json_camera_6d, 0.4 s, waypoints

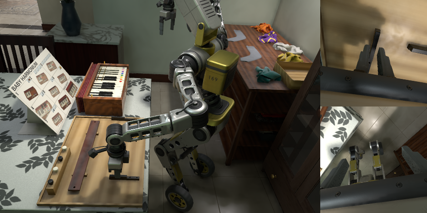R 41 -471 1439, -6 80 60, 57 -47 68, 110. L -166 263 925, -6 80 60, -1 -60 80, 17. Base. Camera 824, 6 -80 -60
{"right": {"position": [0.041, -0.471, 1.439], "rotation": [-0.822, -0.379, 0.425, 0.566, -0.471, 0.676], "gripper": 0.110}, "left": {"position": [-0.166, 0.263, 0.925], "rotation": [-0.998, -0.043, -0.043, -0.008, -0.603, 0.798], "gripper": 0.017}, "base": [0.000, 0.000, 0.000]}

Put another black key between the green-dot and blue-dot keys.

{"right": {"position": [0.041, -0.471, 1.438], "rotation": [-0.822, -0.379, 0.424, 0.566, -0.471, 0.676], "gripper": 0.110}, "left": {"position": [-0.168, 0.274, 0.933], "rotation": [-0.998, -0.043, -0.043, -0.008, -0.603, 0.798], "gripper": 0.017}, "base": [0.000, 0.000, 0.000]}
